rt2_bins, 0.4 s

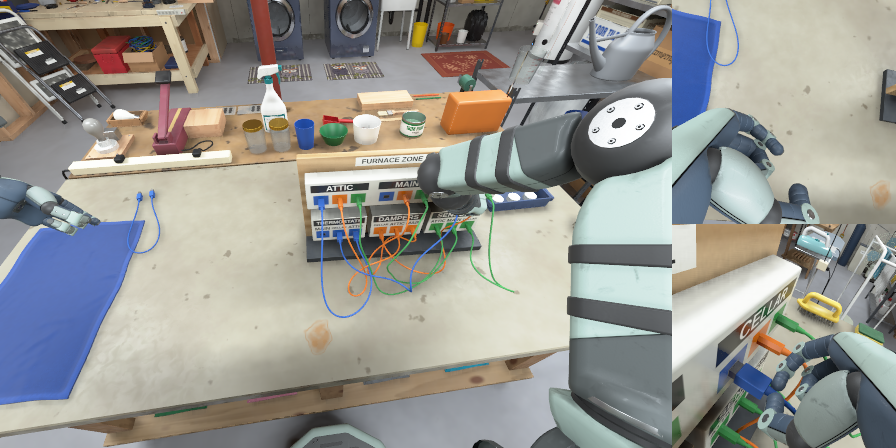R 569 -351 197, 49 -1 -87, -3 -100 0, 0, tips 15 30 91, 19 44 93, 6 37 58, -8 34 52. L 460 328 349, -20 -80 -57, -58 -37 72, 19, tips 14 -17 90, 14 -62 91, 5 -36 63, -9 -34 55. Base. Head -7 49. Camera 132 -8 677, 65 -8 -75, -12 -99 0

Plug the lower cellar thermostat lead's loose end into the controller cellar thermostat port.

0 130 128 129 128 128 128 254 129 131 126 129 125 126 128 129 126 128 129 127 128 128 128 128 128 128 193 128 128 128 128 128 128 128 128 128 128 128 128 128 128 128 128 128
